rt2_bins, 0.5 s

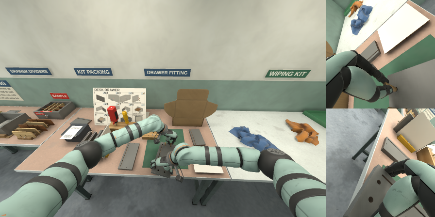R 395 22 36, 0 0 -100, 27 96 0, 81, tips 12 -17 99, 18 93 102, 4 93 104. L 535 -31 74, 1 1 -100, -24 97 1, 0, tips 13 -30 104, 15 -46 106, 5 -38 53. Base. Camera 126 3 630, 81 3 -59, 3 -100 0

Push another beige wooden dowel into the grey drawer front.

0 128 128 128 128 128 128 0 128 128 128 128 128 128 128 128 128 129 127 125 128 128 128 255 130 129 128 128 128 128 128 128 128 128 128 128
